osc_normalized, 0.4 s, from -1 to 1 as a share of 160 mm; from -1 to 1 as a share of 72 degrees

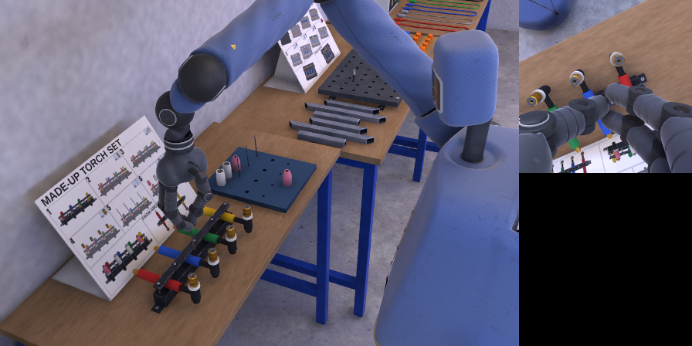R 574 262 216, -2 7 -100, 39 92 5, 0, tips 0 -8 176, 15 10 178, -15 7 178. Base. Camera -79 963 998, 45 -68 -58, -86 -52 -5

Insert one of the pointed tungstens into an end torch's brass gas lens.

[-0.084, 0.195, -0.125, -0.001, -0.005, 0.017, 1.00, 0.000, 0.000, 0.000, 0.000, 0.000, 0.000, 0.000, 0.000, 0.000, 0.000, 0.000, 0.000]
